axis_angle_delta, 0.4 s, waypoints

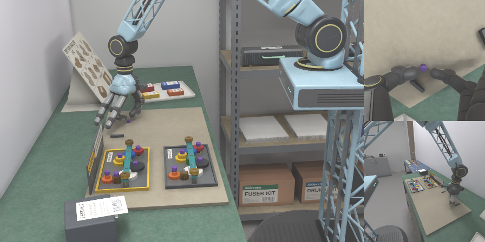R 744 -33 32, 2 3 -100, 58 82 3, 21, tips 0 -24 158, 30 125 157, 0 21 160, -30 124 157. Base. Camera 407 1512 639, 8 -92 -37, -100 -7 -3

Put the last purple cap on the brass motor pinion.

position: 0.0 0.0 -0.8; rotation: 0.00 -0.97 -0.23 0.1; gripper: 2.1; thumb: 0.0 0.1 0.0; index: 0.0 -0.1 0.0; middle: 0.0 0.0 0.0; ring: 0.0 0.0 0.0
base: 0.0 0.0 0.0
